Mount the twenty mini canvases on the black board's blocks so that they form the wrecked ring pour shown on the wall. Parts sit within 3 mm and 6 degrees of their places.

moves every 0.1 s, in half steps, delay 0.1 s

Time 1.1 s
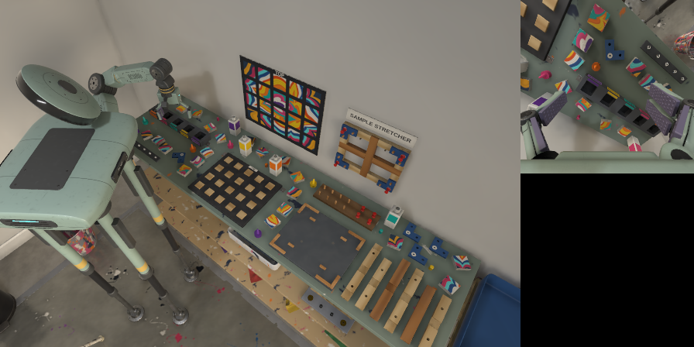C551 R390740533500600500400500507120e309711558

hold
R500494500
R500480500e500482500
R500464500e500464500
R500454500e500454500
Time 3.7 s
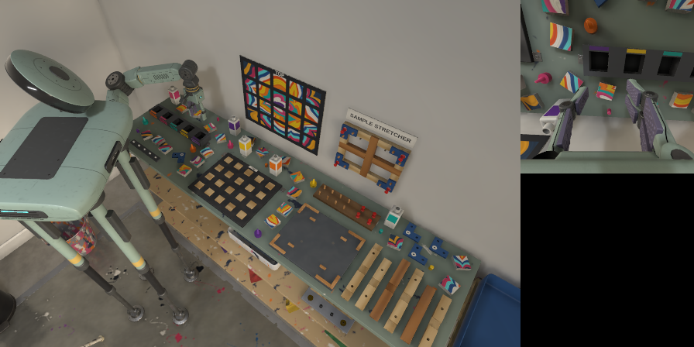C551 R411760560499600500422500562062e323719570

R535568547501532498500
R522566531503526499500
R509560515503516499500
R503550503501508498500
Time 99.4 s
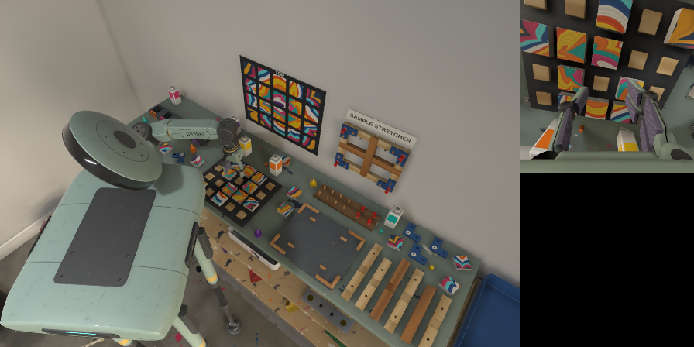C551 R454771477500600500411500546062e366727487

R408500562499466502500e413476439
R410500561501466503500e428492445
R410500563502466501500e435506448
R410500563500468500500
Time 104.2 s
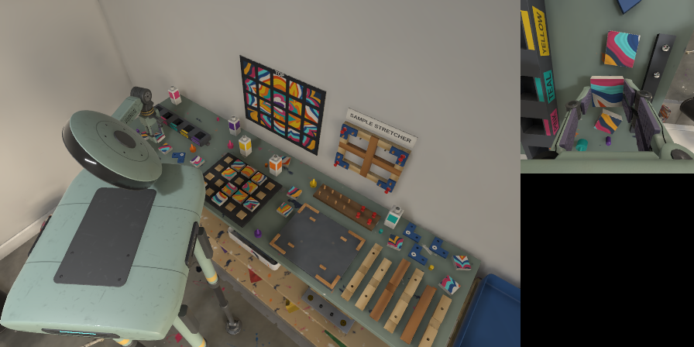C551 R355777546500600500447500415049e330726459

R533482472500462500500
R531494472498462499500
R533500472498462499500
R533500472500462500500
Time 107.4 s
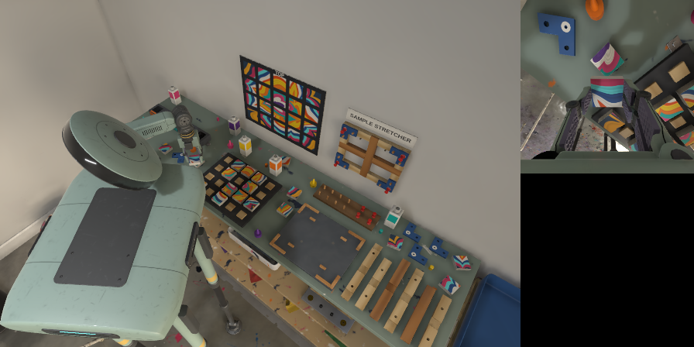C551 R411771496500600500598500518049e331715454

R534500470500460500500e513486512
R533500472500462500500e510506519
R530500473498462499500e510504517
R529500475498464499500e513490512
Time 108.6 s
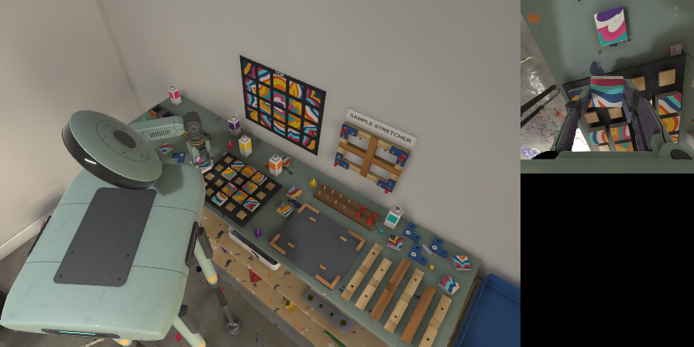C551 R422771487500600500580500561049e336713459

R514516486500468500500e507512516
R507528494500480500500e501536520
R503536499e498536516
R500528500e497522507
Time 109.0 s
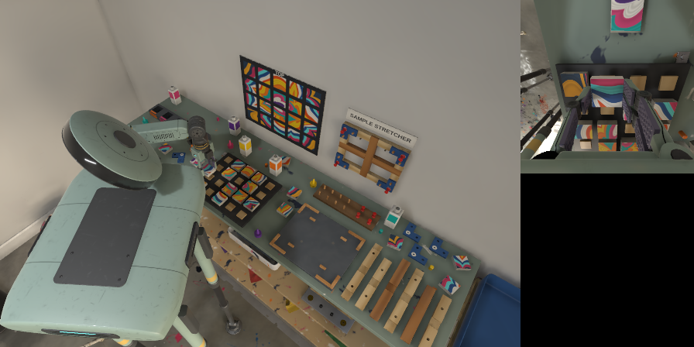C551 R425775484500600500564500577049e337717463

R500514500
hold
hold
hold
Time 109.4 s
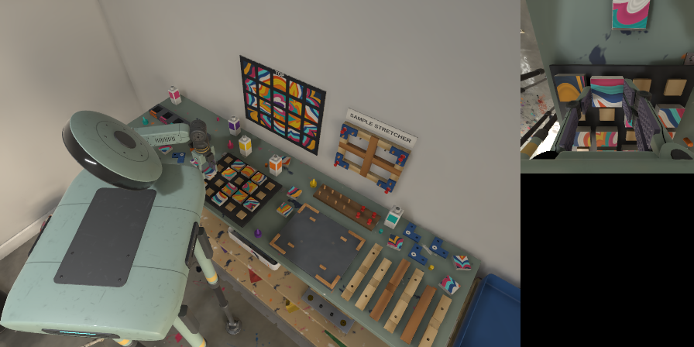C551 R425779484500600500564500577049e337720464

R501506498
R501514498
R501518498
R500518500
R500516500
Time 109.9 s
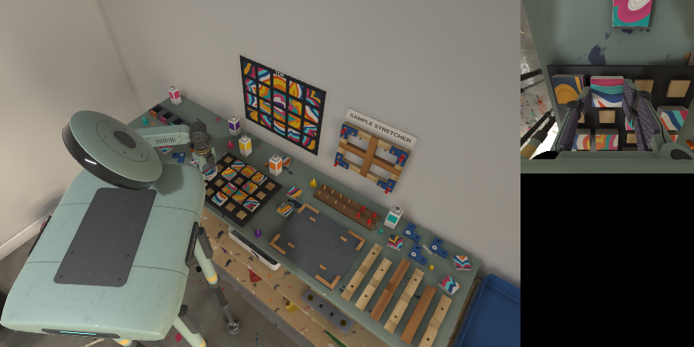C551 R425781483500600500564500577049e337720465

R500512500
hold
hold
R500502500500500500510
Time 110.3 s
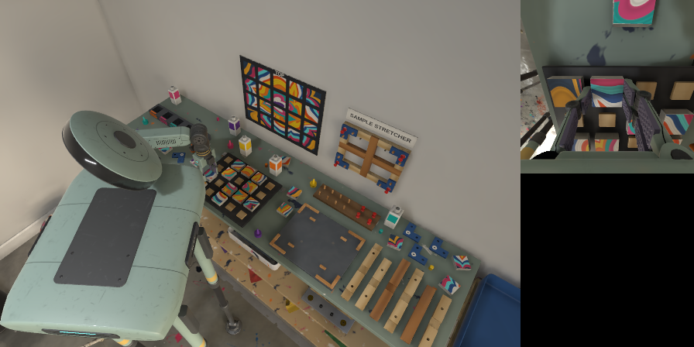C551 R425783483500600500564500577049e337721465

R500502500500500500503
hold
hold
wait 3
R500490500
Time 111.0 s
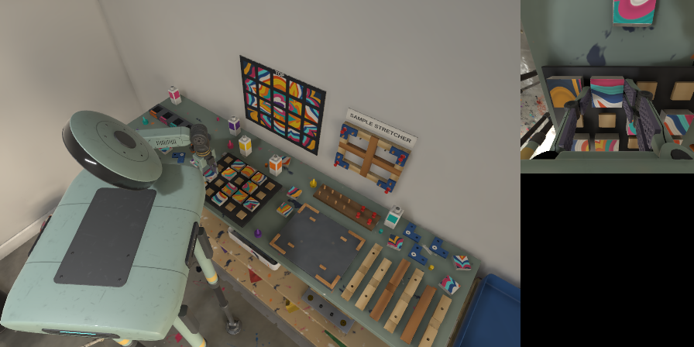C551 R425784483500600500564500577052e337721465

R497474501
R491452505
R483440515500502500500
R460452534500504500500
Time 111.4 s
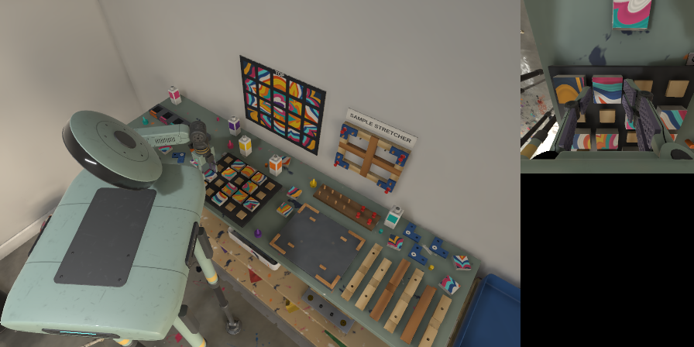C551 R424776484500600500565500576052e336718463

R438476551500506500510
R423490562498508499500e465530469
R419498566500508500500e468534472
R418502568500508500500
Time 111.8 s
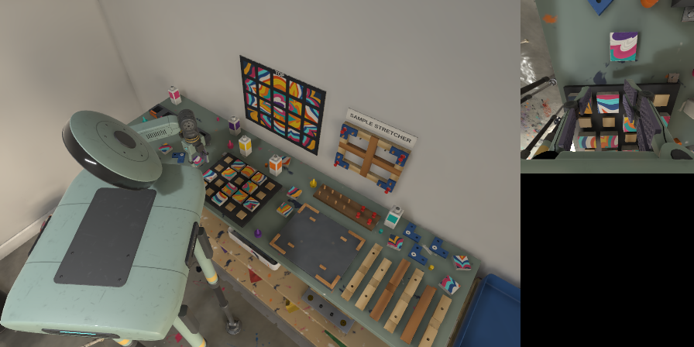C551 R411771495501600500568500573060e329723456

R416502569501510503500
R416500569501510503500
R416500569502510501500e490486477
R416502569502508501500e495478481
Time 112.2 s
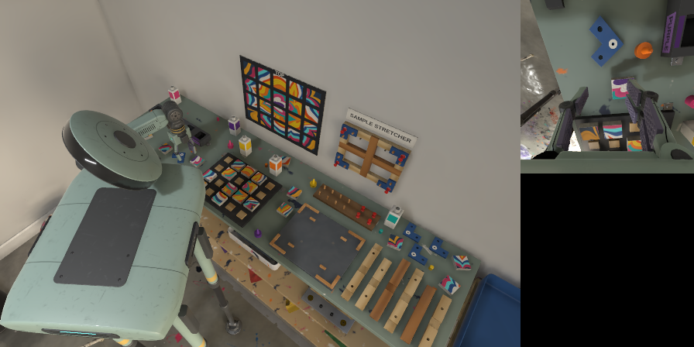C551 R396771508500600499572500569062e326726453

R416500569502508501500e499492493
R417500570502508501500e500508504
R417502570502510501500e503512510
R416502569501510503500e507510516
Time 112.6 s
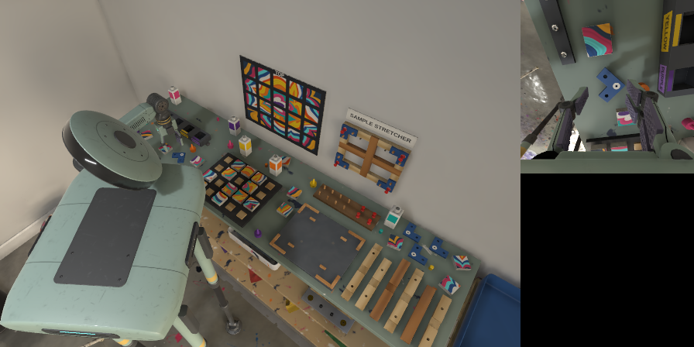C551 R378771522501600499577500564062e325725451

R418500568501510503500
R417500572502508501500
R417502570502508501500
R417500570502510501500
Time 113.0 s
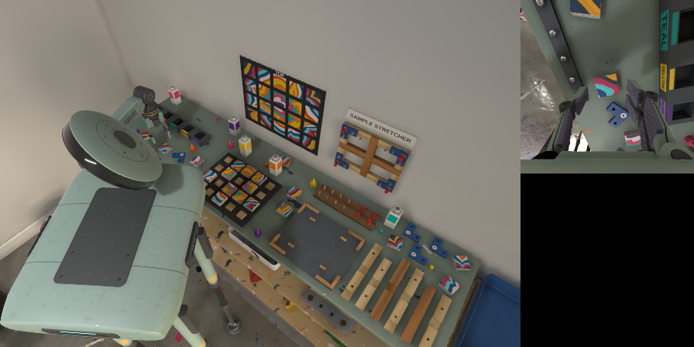C551 R358771539501600499581500558062e329727457

R420500569501510503500
R421500567503508503500
R427504563503508503500
R444516548
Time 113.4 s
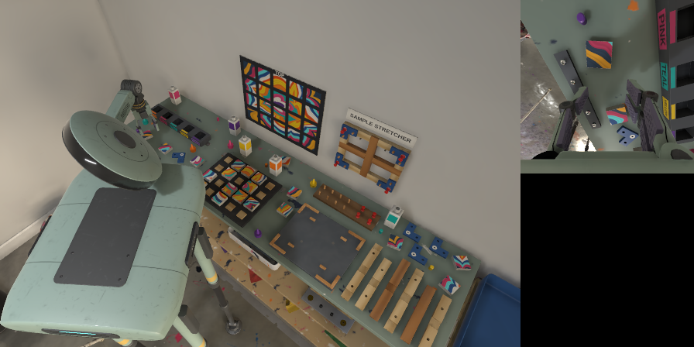C551 R341772553501600499585500553062e336728466

R466530531502504501500
R485540516
R497540507
R501530503
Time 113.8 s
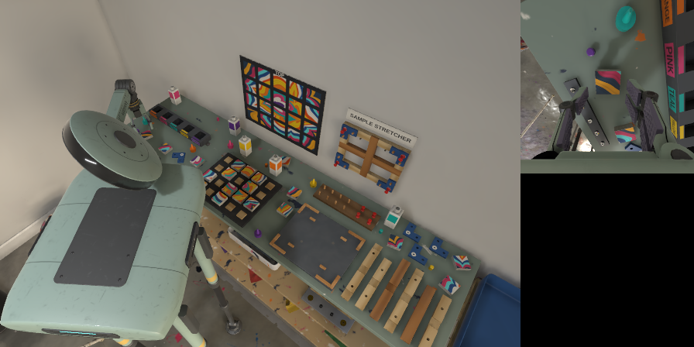C551 R334777559501600499586499551062e339730470

R502516501
R500506500
hold
hold
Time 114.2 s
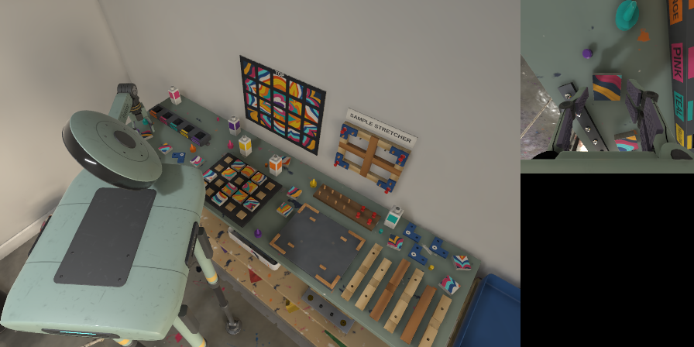C551 R334781559500600500586500551062e338732469

hold
R499508502
R499516502
R502520501
R500518500
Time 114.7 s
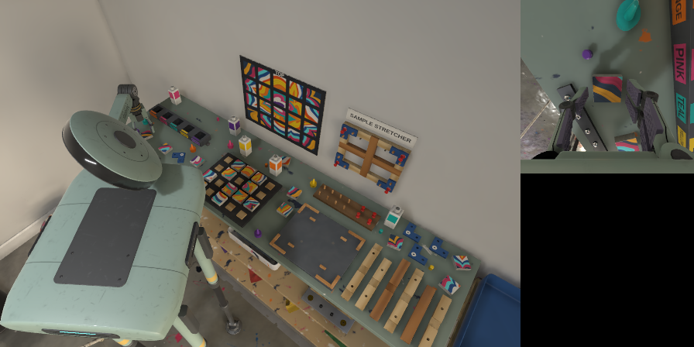C551 R334783559500600500586500551062e338733470

R500514500
R500510500500498500480
hold
R500504500
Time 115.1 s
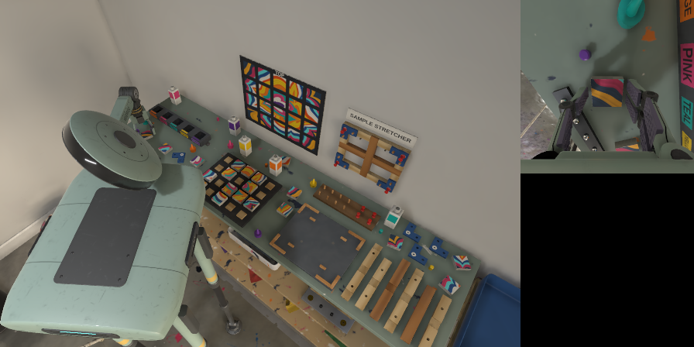C551 R334786559500600500586500551062e337735469

R500502500
hold
hold
hold
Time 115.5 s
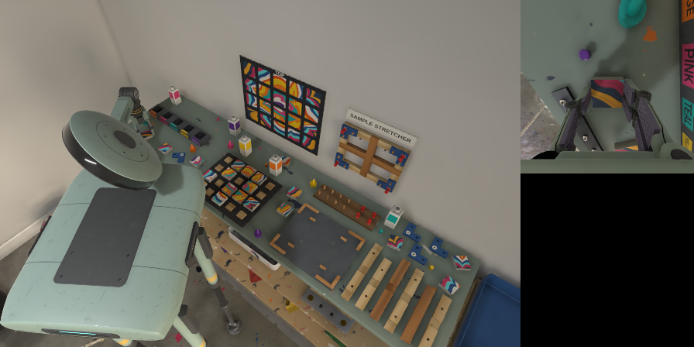C551 R334786559500600500586500551049e337735469

R500500500500500500492
hold
hold
R505488498500510500500
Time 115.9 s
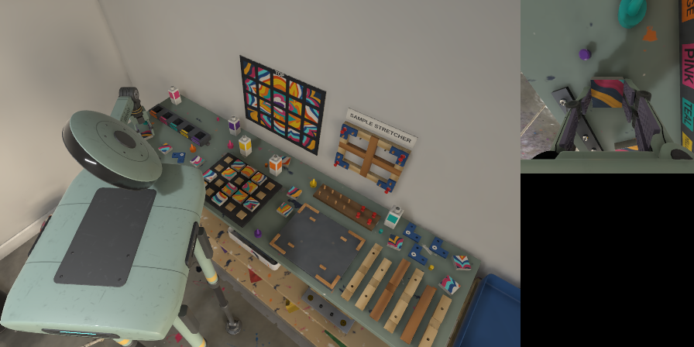C551 R334786559500600500586500551049e337735469

R513472495500520500500
R526446489500528500500
R540430482500536500500
R551436475500540500500
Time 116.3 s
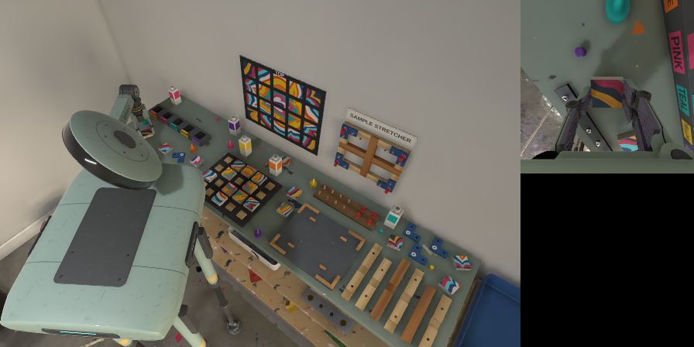C551 R337781558500600500591500540049e337732468

R555462475498538499500
R558484474498538499500
R558496474500540500500
R556500473500540500500
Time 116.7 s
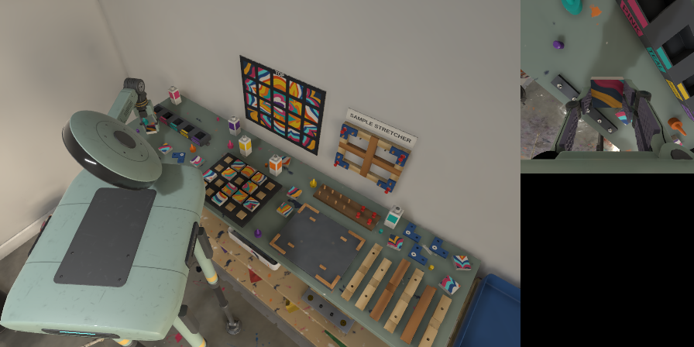C551 R350771552500600500600500509049e334727464

R555500475498538499500
R560500475499538497500
R558500474499538497500
R556500473498540499500
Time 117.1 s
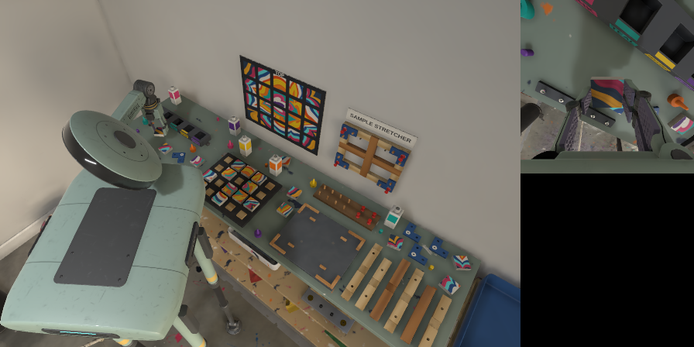C551 R361771547500600500599500484049e333727463

R555500475500540500500
R560500475500540500500e503486499
R558500474498538499500e503480497
R558500474498538499500
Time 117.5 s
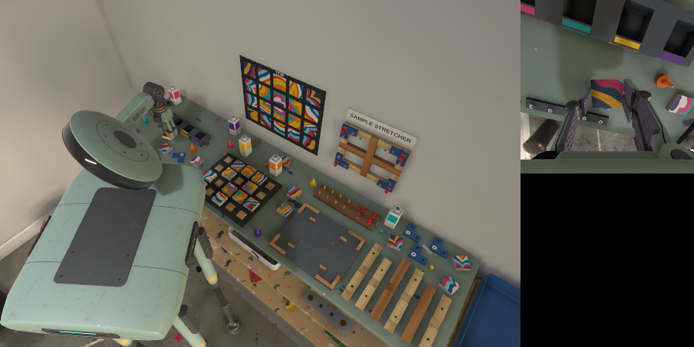C551 R373771541500600500590501456049e333726462

R556502473498538499500
R558500474501538498500
R558498474501540498500
R558500474500540500500
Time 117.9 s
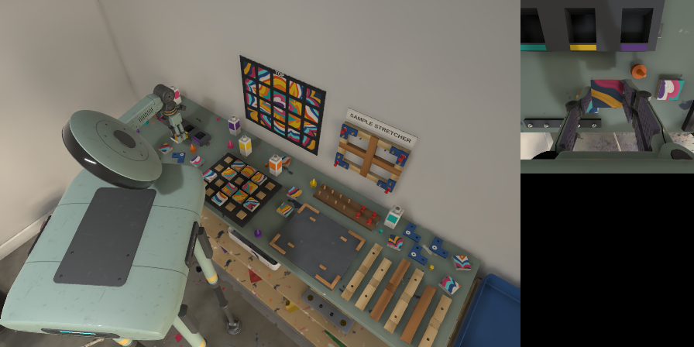C551 R385771536500600500574500433049e334725463

R555502475498538499500
R557500476498538499500
R555498475500538500500
R556500473500538500500
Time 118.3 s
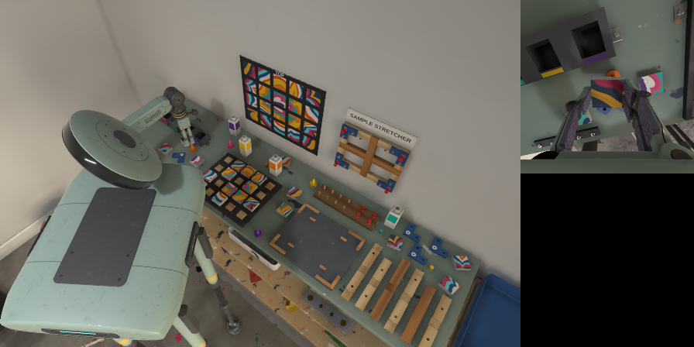C551 R397771530500600500551500414049e336725466

R558500474500538500500
R558500474498540499500
R555500475498538499500
R558500474501538498500
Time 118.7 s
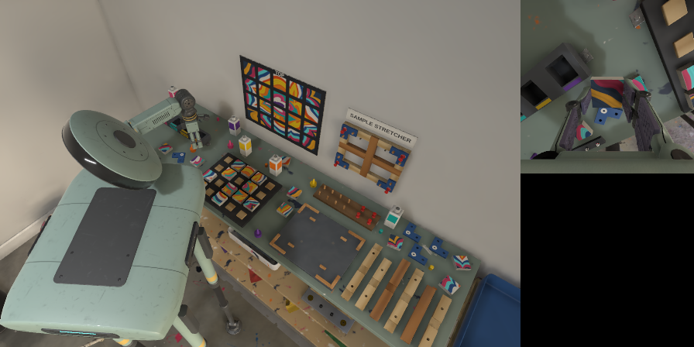C551 R409771525500600500525500403049e340725470

R558500474501538498500
R558500474500538500500
R555500475500540500500
R556500473500540500500
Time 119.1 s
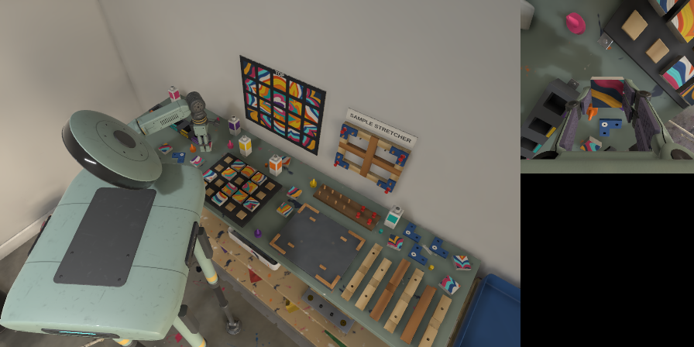C551 R422771519500600500497500400049e345726474

R558500474498538499500
R557500476498538499500
R558500474500540500500
R556500473501538498500
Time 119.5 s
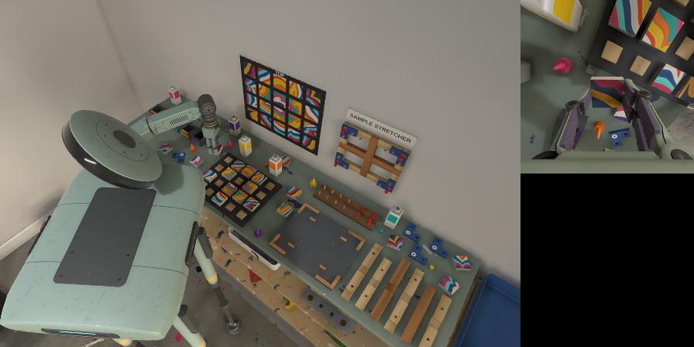C551 R434771514500600500468500405049e352726480

R553502476501538498500e533476514
R540508482500536500500e527476509
R527516487500532500500
R513528495498520499500
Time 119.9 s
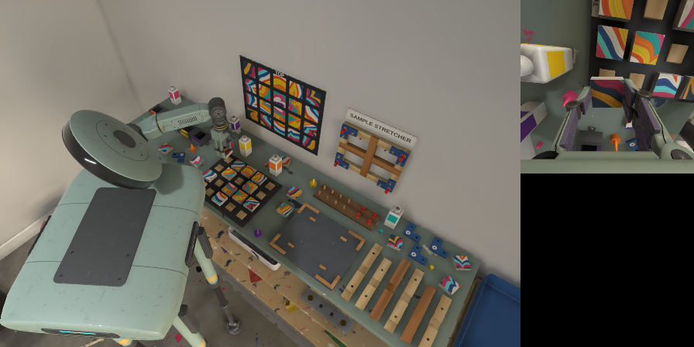C551 R444772509500600500443500418049e359723483

R504536500
R500528500
R500516500
hold
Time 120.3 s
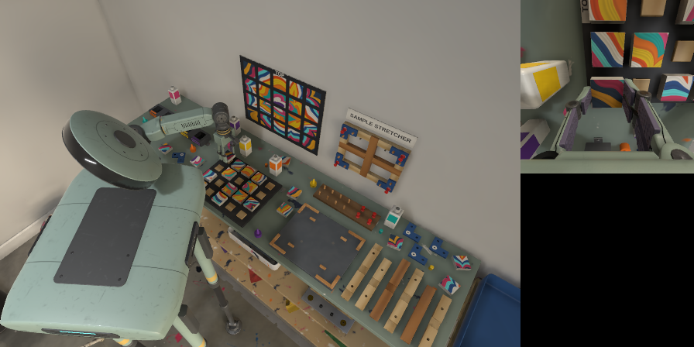C551 R446778508500600499436499423049e360727484

R500502500
hold
hold
R500506500
R500514500500502500500
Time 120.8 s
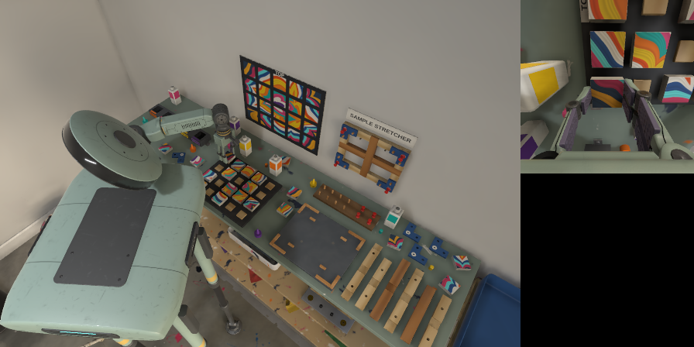C551 R446779508500600500436500423049e359727484

R500518500
R500518500
R500514500
R499512502
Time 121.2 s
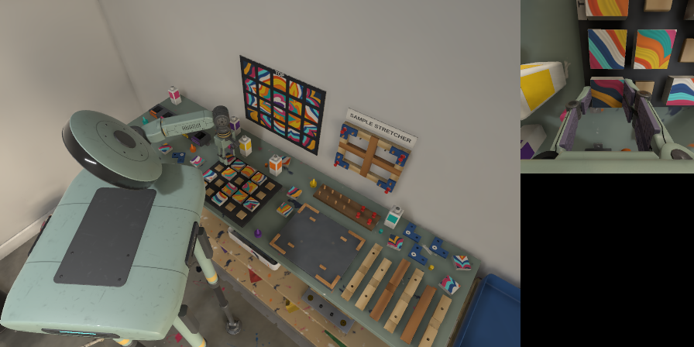C551 R446783508500600500435500424049e359729485

hold
hold
R500502500500500500510
R500502500500500500503
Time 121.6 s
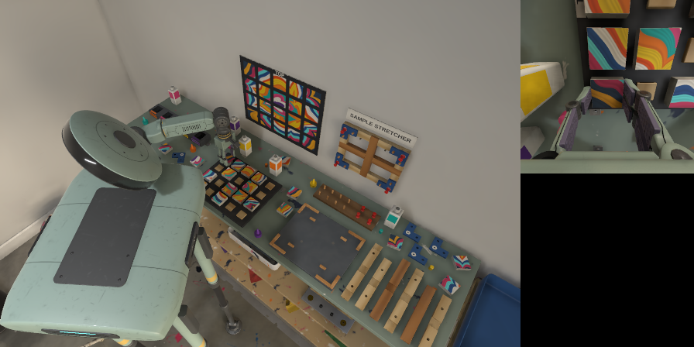C551 R446783508500600500435500424049e359729485

hold
hold
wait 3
R500490500
R498474499
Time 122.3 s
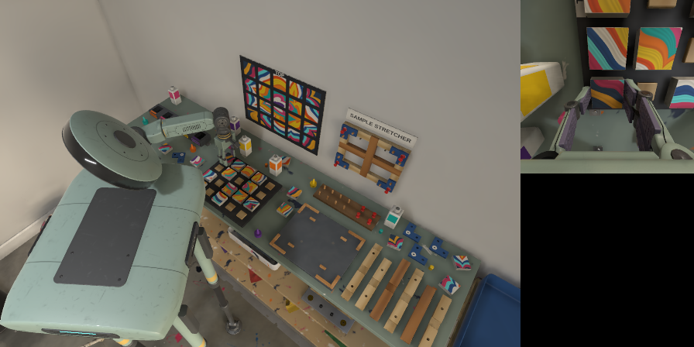C551 R446784508500600500435500424052e359729485

R489452500
R476438501
R450450501
R422474501500500500510
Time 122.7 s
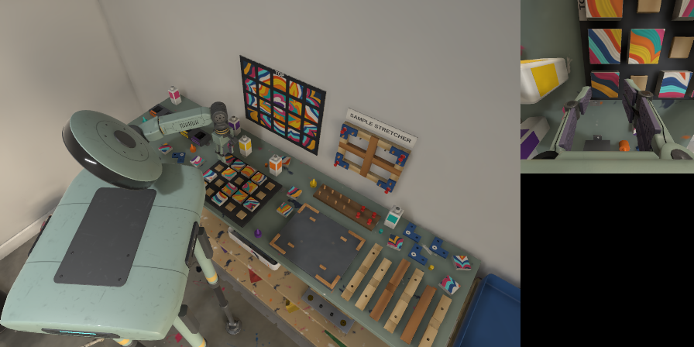C551 R444775508500600500435500424052e358725483

R402492503
R393498502
R398500502e428496434
R402504501e436482429
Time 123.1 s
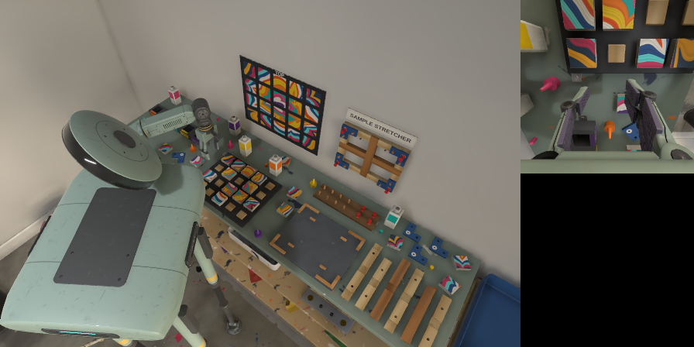C551 R425771508500600500435500424062e343726473

R424518501e454490444
R452532500e470512468
R478540502
R493540501
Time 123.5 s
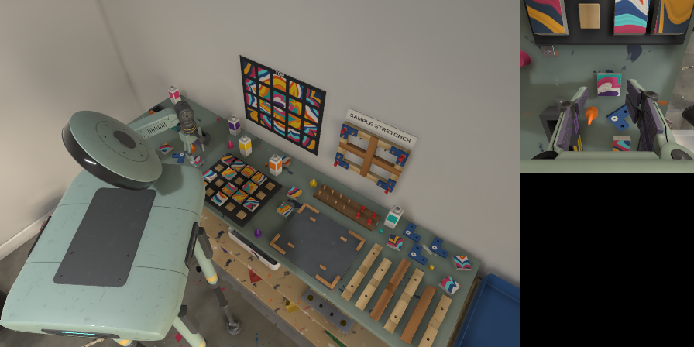C551 R409775509500600500435500424062e332725461

R500528500
R501518498
hold
hold
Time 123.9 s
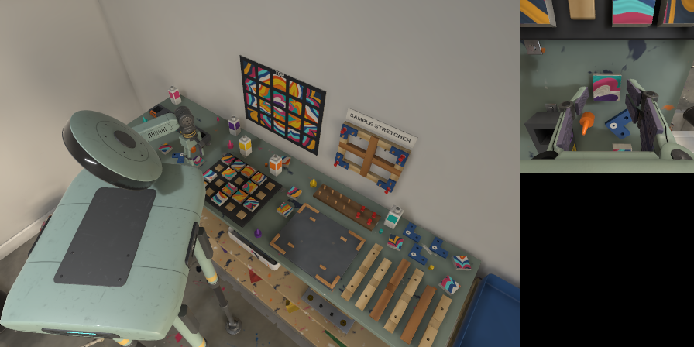C551 R408781509500600500435500424062e331729461

R502500501
hold
hold
hold
R500508500
